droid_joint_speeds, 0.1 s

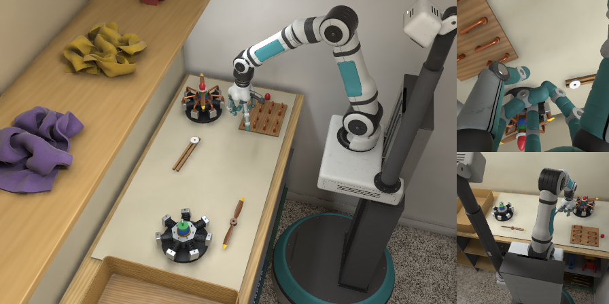R joints 12 18 115 1 43 -26, 534 -95 168, 7 0 -100, 97 23 7, 25, tips 0 -20 147, 110 -36 130, 12 16 147, -12 16 147, 11 4 121. Torso joints 729. Base. Camera 178 1287 1487, 19 -65 -74, -96 -28 0

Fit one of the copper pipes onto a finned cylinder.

[0.45, 0.47, -0.09, -0.05, -0.38, 0.08, 0.85, 0.000, 0.000, 0.000, 0.000, 0.000, 0.000, 0.000, 0.000, 0.000, 0.000, 0.000, 0.000, 0.022, 0.010, -0.037, 0.000, 0.000, 0.000, 0.00]
